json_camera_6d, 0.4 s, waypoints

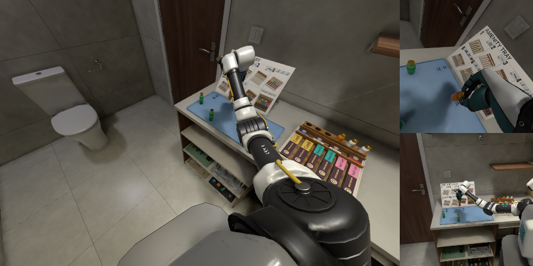R 186 -259 758, -3 65 76, 24 -73 64, 12, tips 15 32 125, 22 60 124, 4 59 123, -10 40 66, -22 39 59. Base. Head -32 47. Camera 579, 2 -65 -76
{"arm": {"position": [0.186, -0.259, 0.758], "rotation": [-0.972, -0.194, 0.135, 0.235, -0.732, 0.640], "gripper": 0.012, "thumb": [0.015, 0.032, 0.125], "index": [0.022, 0.060, 0.124], "middle": [0.004, 0.059, 0.123], "ring": [-0.010, 0.040, 0.066], "little": [-0.022, 0.039, 0.059]}, "base": [0.000, 0.000, 0.000], "head": [-0.551, 0.815]}

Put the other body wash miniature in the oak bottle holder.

{"arm": {"position": [0.188, -0.259, 0.759], "rotation": [-0.972, -0.196, 0.132, 0.235, -0.732, 0.640], "gripper": 0.000, "thumb": [0.015, 0.038, 0.124], "index": [0.021, 0.058, 0.124], "middle": [0.004, 0.057, 0.122], "ring": [-0.010, 0.040, 0.065], "little": [-0.021, 0.039, 0.059]}, "base": [-0.013, -0.025, -0.185], "head": [-0.551, 0.816]}
